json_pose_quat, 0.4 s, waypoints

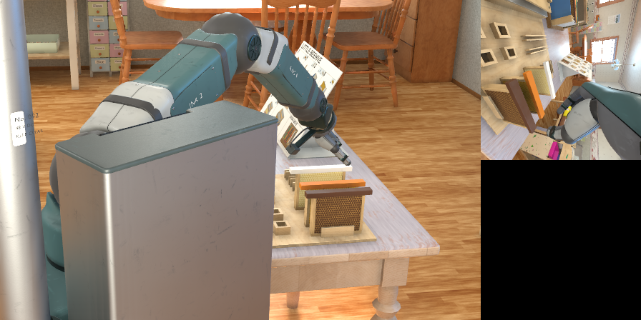R 262 -775 207, -36 -55 -76, 84 -54 0, 18, tips 15 24 125, 16 70 125, 7 44 74. Base. Camera -678 469 804, 66 -65 -37, -69 -72 2
{"arm": {"position": [0.262, -0.775, 0.207], "rotation": [0.166, 0.823, 0.448, -0.308], "gripper": 0.018, "thumb": [0.015, 0.024, 0.125], "index": [0.016, 0.070, 0.125], "middle": [0.007, 0.044, 0.074]}, "base": [0.000, 0.000, 0.000]}

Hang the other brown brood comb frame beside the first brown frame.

{"arm": {"position": [0.269, -0.775, 0.120], "rotation": [0.168, 0.824, 0.448, -0.303], "thumb": [0.016, 0.024, 0.125], "index": [0.015, 0.070, 0.125], "middle": [0.006, 0.043, 0.073]}}
